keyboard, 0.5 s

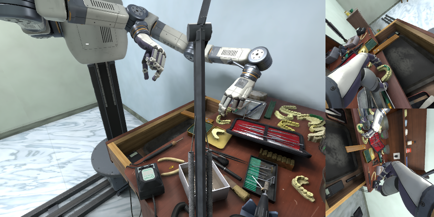R -48 169 535, -23 83 -51, 93 4 -36, 5, tips 15 32 124, 15 61 126, 6 44 74, -10 40 66, -22 39 60. L 255 337 571, -7 100 6, 77 1 64, 59, tips 15 -10 124, 24 -84 125, 7 -84 126, -10 -40 66, -21 -39 60. Base. Camera 1134, -2 49 87, 100 4 0

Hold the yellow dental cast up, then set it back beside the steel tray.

L> a1 f1 x20 thumb 0 -5 0 index 0 5 0 middle -1 5 0
